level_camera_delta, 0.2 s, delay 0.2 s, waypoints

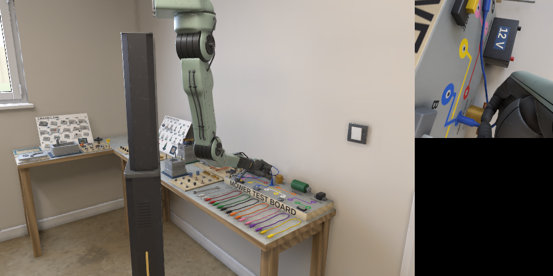R 359 595 1544, 87 48 -13, 15 0 99, 0, tips 23 48 127, 25 65 129, 8 52 83, -14 50 74. Base. Camera 671, 0 23 97, 100 0 0

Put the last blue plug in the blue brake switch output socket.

R474490505503503510506t500491502i499509502m500500506r500498505
